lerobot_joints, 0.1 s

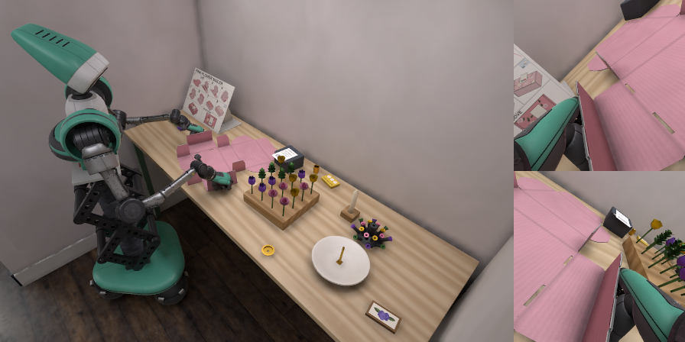R joints 9 34 -19 105 20 -63 29, 491 -233 0, 1 5 -100, 100 -2 1, 6, tips 16 32 106, 18 62 108, 6 43 74, -9 40 66, -21 39 59. L joints 12 32 -22 104 18 -64 29, 495 209 -1, 0 -4 -100, -100 1 0, 6, tips 17 -32 106, 18 -62 108, 7 -43 74, -10 -40 66, -22 -39 60. Torso joints 315. Base. Camera 201 -1302 1026, 31 70 -64, 91 -41 -1
{"right_j1.pos": 9.0, "right_j2.pos": 33.9, "right_j3.pos": -18.8, "right_j4.pos": 105.4, "right_j5.pos": 20.2, "right_j6.pos": -63.1, "right_j7.pos": 28.6, "right_grip.pos": 6, "right_thumb_x.pos": 16.4, "right_thumb_y.pos": 31.7, "right_thumb_z.pos": 106.4, "right_index_x.pos": 17.8, "right_index_y.pos": 62.1, "right_index_z.pos": 107.8, "right_middle_x.pos": 6.3, "right_middle_y.pos": 43.2, "right_middle_z.pos": 74.1, "right_ring_x.pos": -9.5, "right_ring_y.pos": 39.8, "right_ring_z.pos": 66.2, "right_little_x.pos": -21.2, "right_little_y.pos": 39.1, "right_little_z.pos": 59.5, "left_j1.pos": 11.6, "left_j2.pos": 32.0, "left_j3.pos": -22.2, "left_j4.pos": 104.4, "left_j5.pos": 18.2, "left_j6.pos": -64.1, "left_j7.pos": 29.0, "left_grip.pos": 6, "left_thumb_x.pos": 16.6, "left_thumb_y.pos": -31.7, "left_thumb_z.pos": 106.1, "left_index_x.pos": 17.8, "left_index_y.pos": -62.2, "left_index_z.pos": 107.8, "left_middle_x.pos": 6.6, "left_middle_y.pos": -43.2, "left_middle_z.pos": 74.4, "left_ring_x.pos": -10.0, "left_ring_y.pos": -39.6, "left_ring_z.pos": 65.7, "left_little_x.pos": -21.6, "left_little_y.pos": -39.2, "left_little_z.pos": 59.8, "t1.pos": 314.5, "forward.pos": 0.0, "left.pos": 0.0, "turn_left.pos": 0.0}

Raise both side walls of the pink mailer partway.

{"right_j1.pos": 9.4, "right_j2.pos": 33.5, "right_j3.pos": -19.2, "right_j4.pos": 106.4, "right_j5.pos": 19.5, "right_j6.pos": -64.4, "right_j7.pos": 29.2, "right_grip.pos": 6, "right_thumb_x.pos": 17.0, "right_thumb_y.pos": 31.7, "right_thumb_z.pos": 106.9, "right_index_x.pos": 17.9, "right_index_y.pos": 62.3, "right_index_z.pos": 107.6, "right_middle_x.pos": 6.2, "right_middle_y.pos": 43.4, "right_middle_z.pos": 73.3, "right_ring_x.pos": -9.5, "right_ring_y.pos": 39.9, "right_ring_z.pos": 65.4, "right_little_x.pos": -20.9, "right_little_y.pos": 38.9, "right_little_z.pos": 59.4, "left_j1.pos": 12.2, "left_j2.pos": 31.4, "left_j3.pos": -22.7, "left_j4.pos": 105.3, "left_j5.pos": 17.6, "left_j6.pos": -65.6, "left_j7.pos": 29.5, "left_grip.pos": 6, "left_thumb_x.pos": 17.8, "left_thumb_y.pos": -31.6, "left_thumb_z.pos": 106.0, "left_index_x.pos": 17.7, "left_index_y.pos": -61.8, "left_index_z.pos": 107.7, "left_middle_x.pos": 6.6, "left_middle_y.pos": -43.0, "left_middle_z.pos": 74.1, "left_ring_x.pos": -10.0, "left_ring_y.pos": -39.7, "left_ring_z.pos": 65.8, "left_little_x.pos": -21.2, "left_little_y.pos": -39.0, "left_little_z.pos": 59.2, "t1.pos": 314.5, "forward.pos": -0.1, "left.pos": 0.0, "turn_left.pos": 0.0}
